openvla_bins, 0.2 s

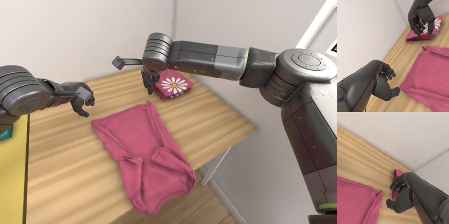R -78 -94 579, -4 66 75, -28 -73 63, 30, tips 14 24 124, 21 69 125, 4 69 125, -13 70 121, -28 71 109. L -271 -13 495, -4 58 82, 1 82 -58, 31, tips 15 -24 124, 21 -70 125, 4 -70 125, -12 -70 121, -28 -72 110. Base. Camera 480, 3 -68 -73

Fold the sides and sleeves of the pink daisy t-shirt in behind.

127 128 130 127 140 140 79 128 128 128 128 128 128 128 128 128 128 128 128 128 128 128 126 128 129 126 139 139 81 128 128 128 128 128 128 128 128 128 128 128 128 128 128 128 128 128 128
